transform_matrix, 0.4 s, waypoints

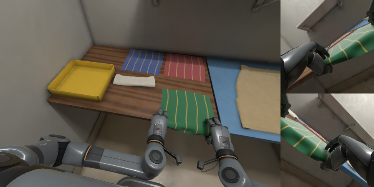R 426 -243 -6, 63 0 -78, 78 1 63, 51, tips 17 12 124, 27 80 125, 6 80 125, -13 40 67. L 427 -27 -6, 62 -1 -78, -78 -2 -62, 36, tips 18 -26 122, 26 -78 125, 6 -78 124, -13 -41 64. Base. Head 11 50. Camera 125 15 547, 62 13 -77, 20 -98 0
right matrix: -0.009 0.780 0.626 0.426 1.000 0.015 -0.004 -0.243 -0.013 0.626 -0.780 -0.006; gripper: 0.051; thumb: 0.017 0.012 0.124; index: 0.027 0.080 0.125; middle: 0.006 0.080 0.125; ring: -0.013 0.040 0.067
left matrix: 0.007 -0.781 0.625 0.427 -1.000 -0.020 -0.014 -0.027 0.023 -0.625 -0.781 -0.006; gripper: 0.036; thumb: 0.018 -0.026 0.122; index: 0.026 -0.078 0.125; middle: 0.006 -0.078 0.124; ring: -0.013 -0.041 0.064
base: 0.000 0.000 0.000
head: 0.199 0.880

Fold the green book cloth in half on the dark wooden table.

right matrix: -0.009 0.787 0.617 0.422 1.000 0.016 -0.005 -0.244 -0.014 0.617 -0.787 -0.002; gripper: 0.039; thumb: 0.017 0.018 0.124; index: 0.026 0.073 0.125; middle: 0.006 0.072 0.125
left matrix: 0.006 -0.788 0.616 0.423 -1.000 -0.018 -0.013 -0.028 0.022 -0.616 -0.788 -0.004; gripper: 0.024; thumb: 0.018 -0.028 0.123; index: 0.026 -0.069 0.124; middle: 0.006 -0.069 0.123; ring: -0.013 -0.041 0.059
head: 0.201 0.891
